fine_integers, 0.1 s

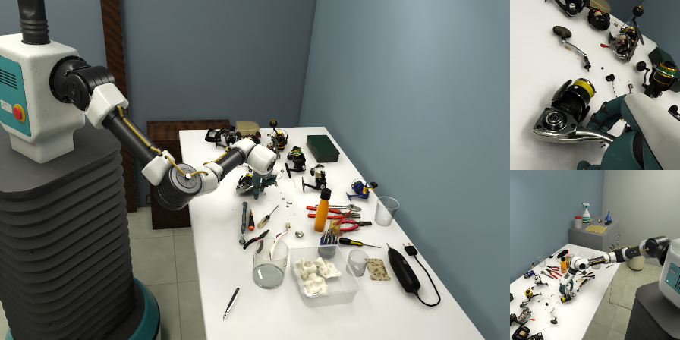R 447 -460 18, -1 4 -100, 94 34 1, 36, tips 15 20 124, 24 71 125, 6 72 125, -10 41 66, -22 40 57. Camera -636 -1075 877, 73 43 -53, 54 -84 8
44676,-46003,1835,-17909,-25475,-415,3641,1499,2004,12431,2418,7070,12520,588,7221,12549,-990,4061,6602,-2184,3970,5657

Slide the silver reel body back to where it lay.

44643,-45997,3453,-17905,-25481,-403,3450,1527,2196,12436,2422,7074,12512,595,7149,12560,-989,4062,6697,-2194,3993,5799
